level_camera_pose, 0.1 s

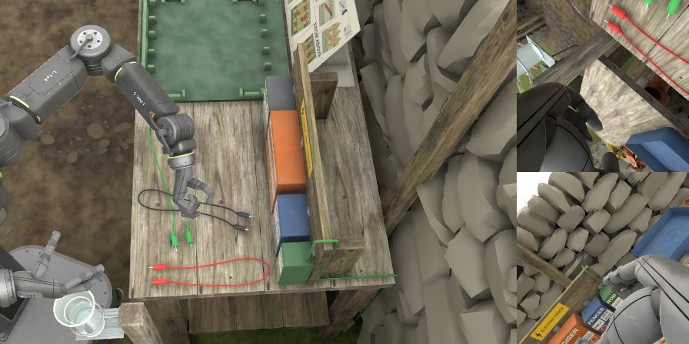R -273 984 332, 53 14 84, 80 23 -55, 81, tips 13 -10 103, 18 89 104, 3 90 105, -11 90 102, -24 88 86. L -54 1209 519, 77 32 -56, 64 -48 60, 15, tips 14 -20 91, 14 -58 91, 5 -37 62, -9 -34 56, -18 -33 50. Base. Camera 1436, 5 89 46, 100 -6 0
R432746333553514584580523445081t500500500i500500500m500500500r500500500l500500500 L487802380577532444564452560015t500500500i500500500m500500500r500500500l500500500 B500500500

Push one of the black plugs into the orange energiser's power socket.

L486813378567539437564426522014
